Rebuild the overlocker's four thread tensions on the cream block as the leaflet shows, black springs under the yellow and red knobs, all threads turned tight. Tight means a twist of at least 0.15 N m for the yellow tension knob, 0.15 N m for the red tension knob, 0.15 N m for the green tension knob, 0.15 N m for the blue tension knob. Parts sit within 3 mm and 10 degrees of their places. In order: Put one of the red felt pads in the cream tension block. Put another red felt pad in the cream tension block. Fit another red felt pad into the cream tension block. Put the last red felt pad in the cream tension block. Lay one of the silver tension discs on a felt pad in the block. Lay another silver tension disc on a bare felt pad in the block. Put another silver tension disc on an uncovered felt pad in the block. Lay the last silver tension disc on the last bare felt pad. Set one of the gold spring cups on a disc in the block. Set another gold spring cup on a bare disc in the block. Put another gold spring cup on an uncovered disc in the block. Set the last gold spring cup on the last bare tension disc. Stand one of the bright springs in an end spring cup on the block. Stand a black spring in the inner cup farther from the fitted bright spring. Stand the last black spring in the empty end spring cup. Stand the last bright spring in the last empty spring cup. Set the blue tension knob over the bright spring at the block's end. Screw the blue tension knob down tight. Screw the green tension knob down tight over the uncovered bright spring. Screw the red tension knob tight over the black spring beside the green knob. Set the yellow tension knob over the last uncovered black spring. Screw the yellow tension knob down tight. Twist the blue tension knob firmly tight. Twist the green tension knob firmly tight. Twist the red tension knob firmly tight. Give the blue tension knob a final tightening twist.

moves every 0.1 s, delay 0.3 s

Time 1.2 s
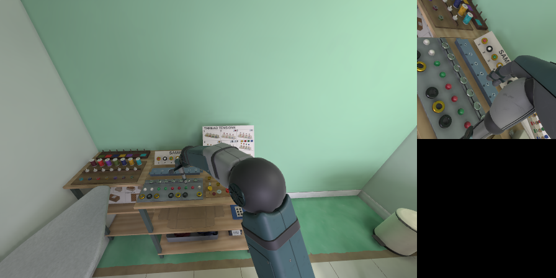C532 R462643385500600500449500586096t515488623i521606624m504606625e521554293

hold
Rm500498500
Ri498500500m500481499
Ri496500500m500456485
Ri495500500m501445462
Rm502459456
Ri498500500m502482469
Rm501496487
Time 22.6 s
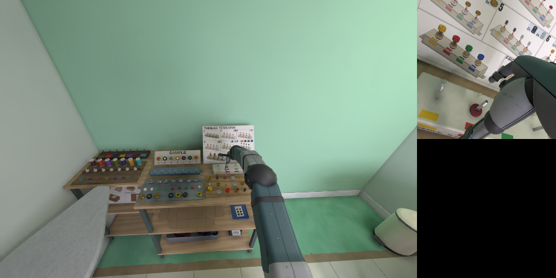C532 R532675444482598503520500598072t515488623i515606623m507544574e542591331

R498481497499491493500t500516501i500487501
R496478485499489492500t500515501
R492481472500488492500t500512500i500493499
R489491460500487492500t500513500i500492499
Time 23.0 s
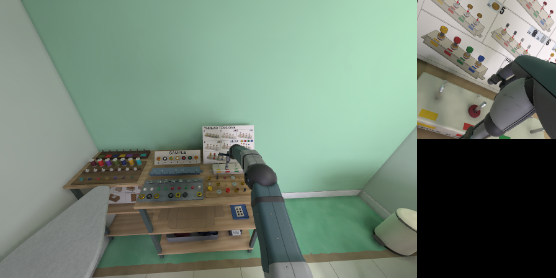C532 R532671443487599502513500599058t515497624i515597626m507544574e542590330

R488503455499488492500t500513500i500490500
R491518465499492496500t500511500i500489500
R495529479t500503500i500490500
R497529490t500501500i500495500
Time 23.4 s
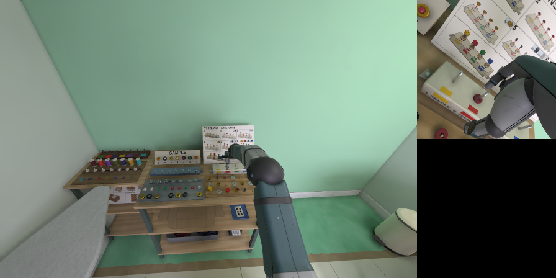C532 R529667428499600501495499600036t515513624i515584626m507544574e540574321

R499522497t500498500i500499500
R500511500t500504499i500496499m500500499
Rt500502500i500499500m499500500
Rt500503500i500496500
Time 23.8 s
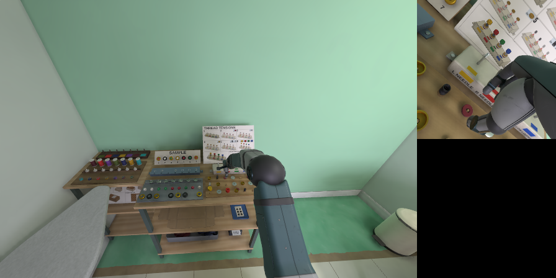C532 R527678422500600500492500600027t515517625i515576626m507544574e540574321

Rt500499500i500501500m500500501
R500501500t500504500i500495500
R500509500t500504500
R500517500
R500518500t500504500i500495500
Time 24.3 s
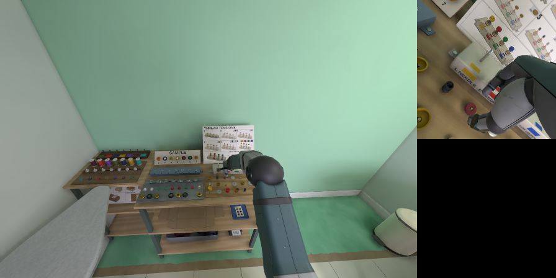C532 R527680422500600500492500600024t515520624i515573625m506544574e540576322

R500514500t500504500i500495500
R500507500t500504500i500495500
Rt500504500i500495500
Rt500504500i500495500
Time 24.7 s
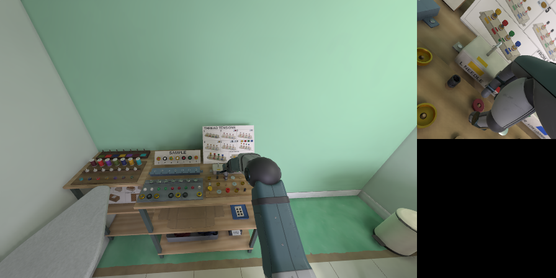C532 R527687422500600500492500600015t516525624i516566626m506544574e539579325

Rt499504500i500495500
Rt499500500i500498500
Rt500504499i500495498m500500499
Rt501508498i501492497m500500497
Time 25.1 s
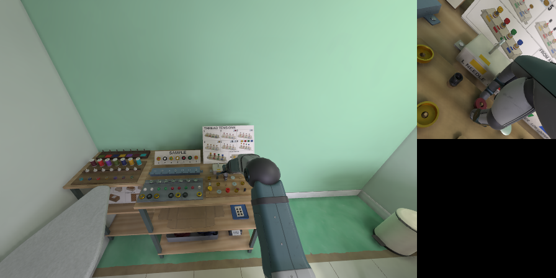C532 R527687422500600500492500600009t515528625i515562626m506544574e539580325

R500495500
R500488501t501509498i501492498m500500497
R496480508500499500500m500500497
R491474517500498500500m500500497
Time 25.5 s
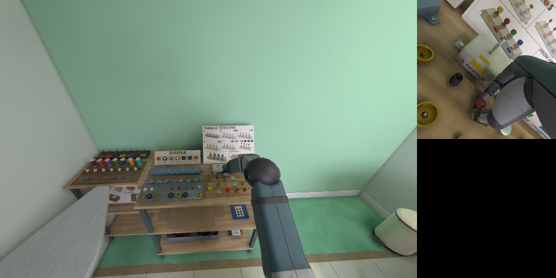C532 R527687422500600500492500600008t515529624i515561625m506544573e539580325

R486470527500498500500m500500497
R483469534500498500500
R482472534500498500500m500500497
R483478531501498500500
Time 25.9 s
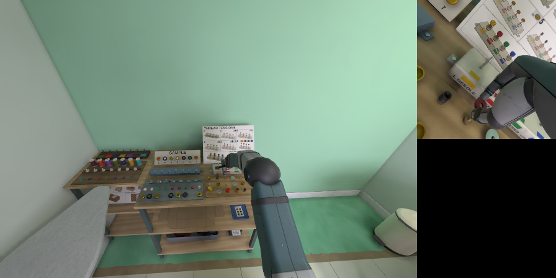C532 R524677427500600500490500600008t515529624i515561626m507544569e539578324

R488491522501498500500
R493502513m500500497
R497504506
hold
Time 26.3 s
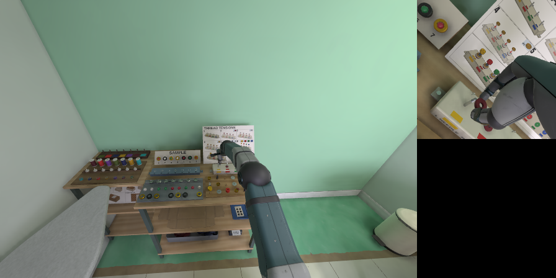C532 R517667442500600500487500599008t515529624i515561626m507544566e535589330

hold
R500505500
R500509500
R500510500
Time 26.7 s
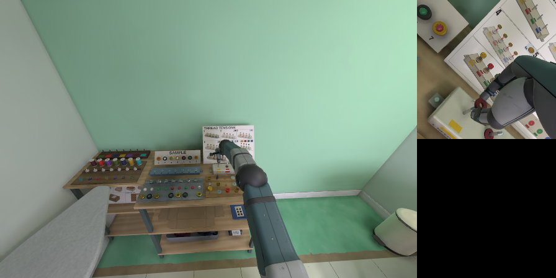C532 R516668443500600500487500599008t515529624i515561626m507544564e535592331

R500510500
R500513500
R500517500
R500517500
